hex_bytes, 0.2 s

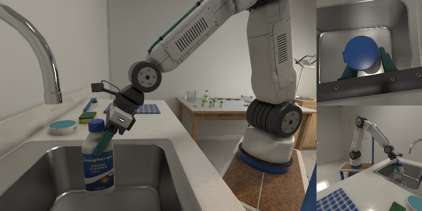R -152 213 378, -52 84 -15, -28 0 96, 45. Camera 1183, 1 24 97, 100 -4 0

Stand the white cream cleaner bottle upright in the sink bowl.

6EA7FC9B2800800800A5C
